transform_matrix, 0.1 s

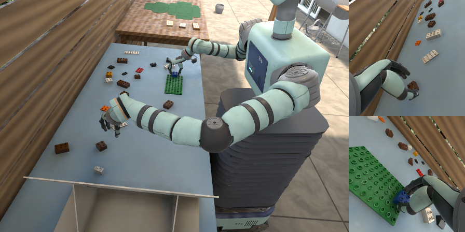R 376 -414 768, 0 0 -100, 99 -14 0, 26, tips 13 19 104, 18 57 105, 3 58 105. L 662 135 828, 0 0 -100, -71 70 0, 40, tips 13 -13 104, 18 -66 105, 3 -66 105. Base. Camera 528 765 1448, -11 -75 -65, -99 8 9
right matrix: 0.143 0.990 0.004 0.376 0.990 -0.143 0.000 -0.414 0.001 0.004 -1.000 0.768; gripper: 0.026; thumb: 0.013 0.019 0.104; index: 0.018 0.057 0.105; middle: 0.003 0.058 0.105
left matrix: -0.704 -0.710 0.000 0.662 -0.710 0.704 -0.001 0.135 0.000 -0.001 -1.000 0.828; gripper: 0.040; thumb: 0.013 -0.013 0.104; index: 0.018 -0.066 0.105; middle: 0.003 -0.066 0.105
base: 0.000 0.000 0.000

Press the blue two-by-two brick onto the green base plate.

right matrix: 0.145 0.989 0.001 0.376 0.989 -0.145 0.001 -0.415 0.001 0.001 -1.000 0.761; gripper: 0.011; thumb: 0.016 0.048 0.094; index: 0.017 0.038 0.098; middle: 0.004 0.048 0.102
left matrix: -0.704 -0.710 0.000 0.662 -0.710 0.704 0.000 0.135 0.000 0.000 -1.000 0.828
